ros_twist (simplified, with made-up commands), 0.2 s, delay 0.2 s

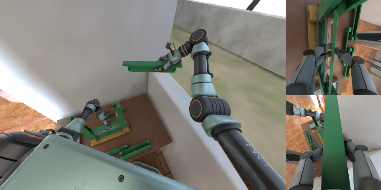R 620 88 648, -15 73 -66, 98 21 1, 14, tips 0 -15 145, 12 16 146, -12 17 146. L 366 409 168, -20 -43 -88, -69 -58 43, 2, tips 0 10 145, 12 -9 146, -12 -9 146. Base. Head 17 50. Camera 130 25 979, 61 19 -77, 29 -96 0

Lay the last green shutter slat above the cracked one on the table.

right_twist: {linear: {x: -0.002, y: 0.000, z: 0.001}, angular: {x: 0.00, y: 0.00, z: 0.00}}
right_gripper: {position: 0.000}
right_thumb: {thumb_x: 0.000, thumb_y: 0.000, thumb_z: 0.000}
right_index: {index_x: 0.000, index_y: 0.000, index_z: 0.000}
right_middle: {middle_x: 0.000, middle_y: 0.000, middle_z: 0.000}
left_twist: {linear: {x: -0.001, y: 0.002, z: 0.226}, angular: {x: 0.00, y: 0.00, z: 0.00}}
left_gripper: {position: 0.000}
left_thumb: {thumb_x: 0.000, thumb_y: 0.000, thumb_z: 0.000}
left_index: {index_x: 0.000, index_y: 0.000, index_z: 0.000}
left_middle: {middle_x: 0.000, middle_y: 0.000, middle_z: 0.000}
cmd_vel: {linear: {x: 0.000, y: 0.000}, angular: {z: 0.00}}
head: {pan: 0.00, tilt: 0.00}
